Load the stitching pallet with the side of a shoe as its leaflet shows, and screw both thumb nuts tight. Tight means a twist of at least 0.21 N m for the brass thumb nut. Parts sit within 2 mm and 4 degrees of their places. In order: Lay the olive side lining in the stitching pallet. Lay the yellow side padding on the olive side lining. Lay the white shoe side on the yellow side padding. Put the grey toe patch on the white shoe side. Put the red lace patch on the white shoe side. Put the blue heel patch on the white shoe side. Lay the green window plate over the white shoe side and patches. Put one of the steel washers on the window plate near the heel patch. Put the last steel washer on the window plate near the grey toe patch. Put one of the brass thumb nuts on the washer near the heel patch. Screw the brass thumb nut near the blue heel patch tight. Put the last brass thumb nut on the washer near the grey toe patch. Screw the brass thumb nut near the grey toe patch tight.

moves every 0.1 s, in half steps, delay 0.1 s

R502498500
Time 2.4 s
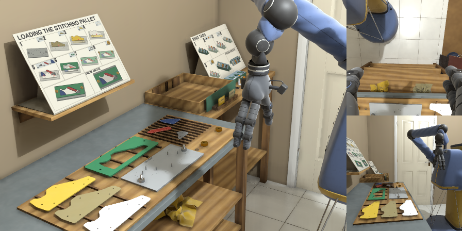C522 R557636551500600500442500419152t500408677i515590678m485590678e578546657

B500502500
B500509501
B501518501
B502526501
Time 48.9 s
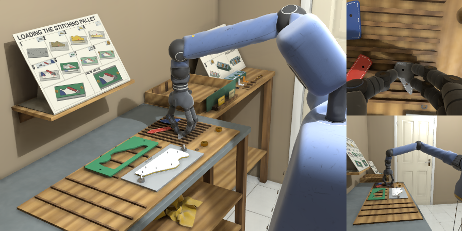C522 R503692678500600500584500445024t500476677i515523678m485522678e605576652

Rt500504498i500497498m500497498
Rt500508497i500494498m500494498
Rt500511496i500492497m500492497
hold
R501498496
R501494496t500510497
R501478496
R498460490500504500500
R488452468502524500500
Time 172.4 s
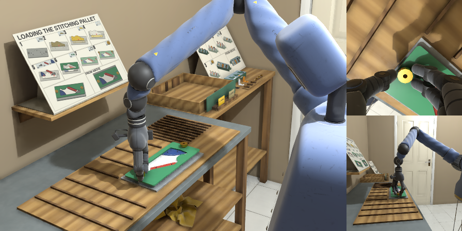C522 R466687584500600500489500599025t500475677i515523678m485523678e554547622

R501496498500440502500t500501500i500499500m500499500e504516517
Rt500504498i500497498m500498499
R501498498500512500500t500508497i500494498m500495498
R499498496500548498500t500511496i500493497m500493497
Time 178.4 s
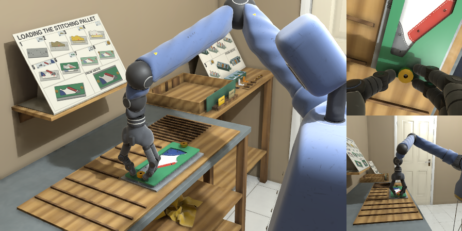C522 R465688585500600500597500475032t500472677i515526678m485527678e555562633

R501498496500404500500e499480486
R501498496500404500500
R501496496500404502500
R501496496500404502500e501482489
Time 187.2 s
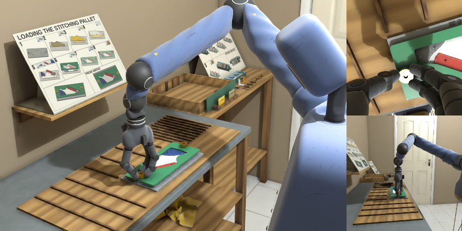C522 R465688584500600500586500551016t500480677i515518677m485519678e555562633

R502498500500594500500e499506502
R501498498500592498500e498504500
R501498498500590498500
R502498500502590500500
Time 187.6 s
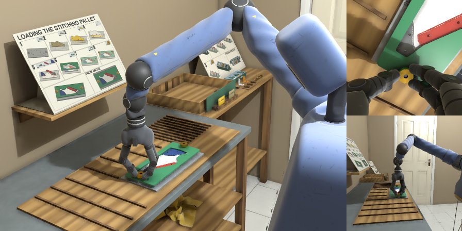C522 R465688585500600499598500481016t500480677i515518677m485519678e555565634

R501498498502594500500e499520511
R501498498500596500500
R501498498500596500500e503522514
R501496498500596500500
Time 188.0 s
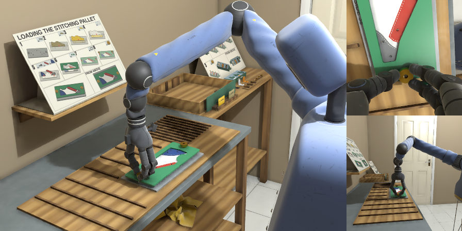C522 R465688585500600500561500421016t500480676i515518677m485519678e555569636

R501498498500596500500e500522510
R501498498500596500500
R501496498500594500500
R501496498500592500500e500518508
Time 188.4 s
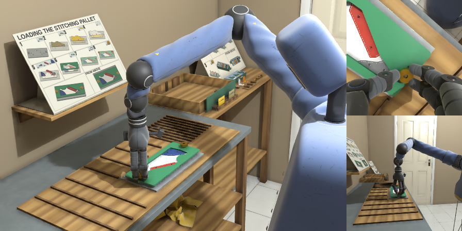C522 R466688585500600500492500400016t500481676i515518677m485519678e556573639

R501498496500592498500
R501496496500590498500
R499496496500564500500e499512504
R500498498500526500500
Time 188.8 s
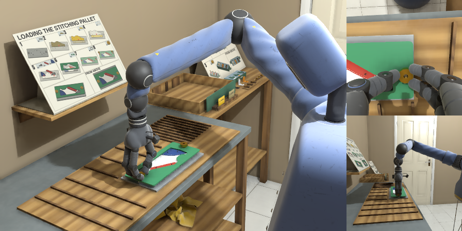C522 R466688585500600499432500427016t500480676i515518677m485519678e556577640

hold
hold
R500496498502540500500
R499496496502580500500
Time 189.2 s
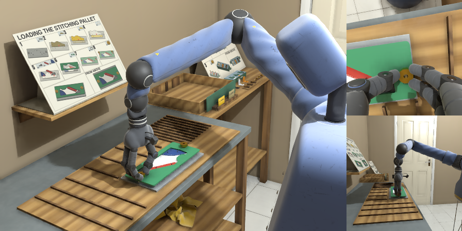C522 R466688585500600500425500434016t500481676i515518677m485519678e556577640

R499498496500570500500e501514506
R500496498500532500500
R500496498500508500500
hold
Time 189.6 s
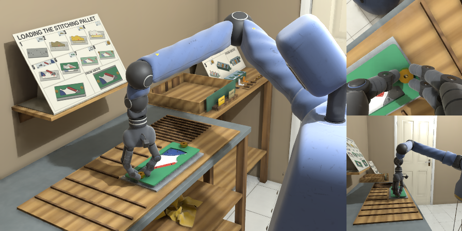C522 R466688584500600500405500468016t500480676i515518677m485519678e556579641

hold
R500496498500538502500e500506502
R499496496502574500500e500482494
R499496496500572500500e500480492
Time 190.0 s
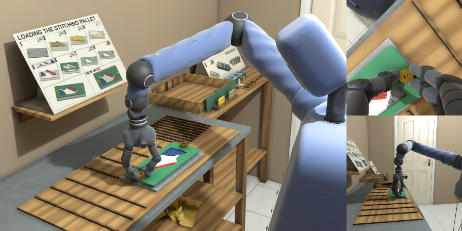C522 R466688584500600500401500488016t500481676i515518677m485519678e556579641

R500496498500540500500
hold
hold
R500496498500534500500e501476489
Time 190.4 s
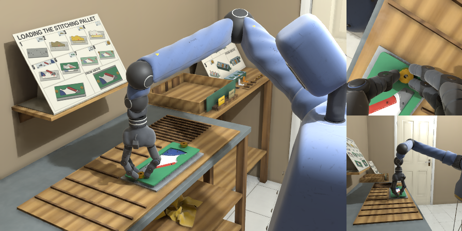C522 R466688584500600500401500512016t500480676i515518677m485519678e556576640

R500496498500564500500e499476488
R500496498502546500500
R501496498500518500500m500481492
hold
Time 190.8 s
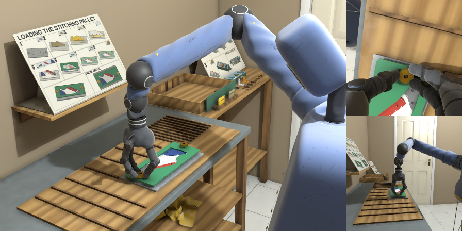C522 R466688584500600500409500540016t500480676i515518677m485520678e556573638

hold
R502496500502496500500t500515494i500491497m500485495
R502494500502492500500t500505498i500497499m500495499
R501494498500496500500t500499500i500501500m500501500
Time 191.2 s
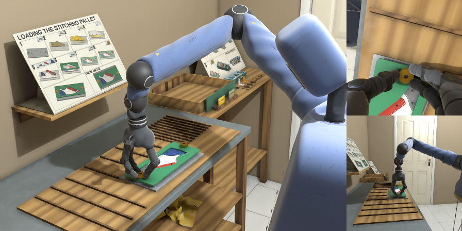C522 R466688584500600500408500538016t500480677i515518677m485521678e556573638

Rt500498500i500502500m500502500
Rt500497500i500503500m500503500
Rt500496500i500504500m500504500
R500494500t500494500i500507500m500505499
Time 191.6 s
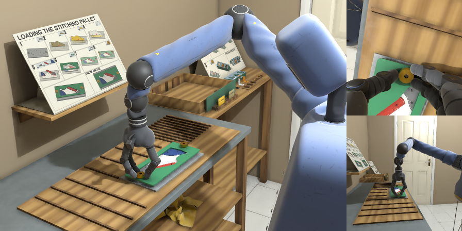C522 R466688584500600500407500537023t500477677i515521678m485524679e556573638

R500478498i500507500m500503499e506474490
R501456496e511446479
R506432492t500491500i500510500m500508500e519442479
R512416491t500486500i500513500m500513500e527452485
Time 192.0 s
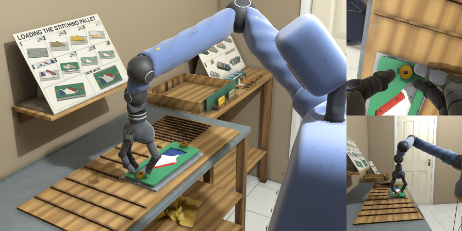C522 R466681584500600500407500538034t500472677i515529678m485528678e557566636

R521410486e534458489
R528414481i500506500e534458489
R528428479e533442477
R522440480e530440472
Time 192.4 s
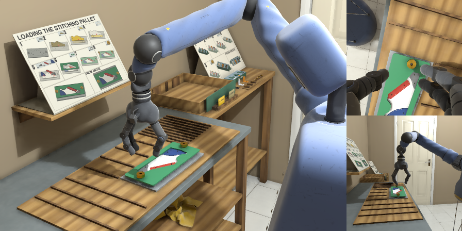C522 R471663581499600500407499538059t500458677i515540678m485540678e565555633

R517456485e520466483
R510472491e513488495
R505486495
hold
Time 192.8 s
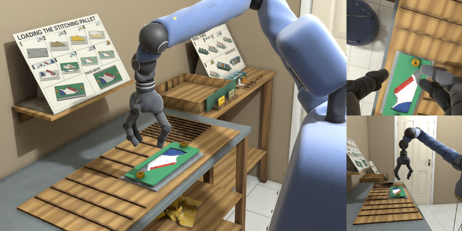C522 R474655579500600500407500538060t500458677i515540678m485540678e570546628

hold
hold
hold
hold
